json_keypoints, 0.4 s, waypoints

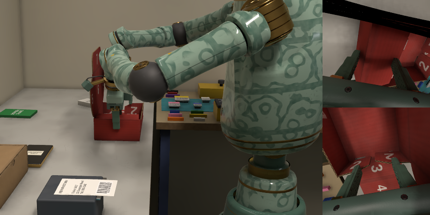R 497 -193 878, 1 0 -100, 99 11 1, 59. L 471 2 868, 3 -38 -93, 9 -92 38, 62. Base. Camera 206 1373 1260, 9 -96 -25, -99 -10 2
{"right": {"points": [496.1, -192.2, 997.5, 457.9, -196.9, 877.3, 536.0, -188.4, 877.8]}, "left": {"points": [466.4, 46.6, 978.8, 474.4, -36.3, 883.2, 466.7, 39.4, 852.2]}, "base": [0.0, 0.0, 0.000]}

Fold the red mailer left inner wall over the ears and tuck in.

{"right": {"points": [496.1, -193.1, 987.6, 456.5, -197.9, 867.8, 535.1, -189.2, 867.5]}, "left": {"points": [468.5, 30.5, 976.2, 474.3, -30.7, 867.9, 467.7, 33.0, 851.7]}}
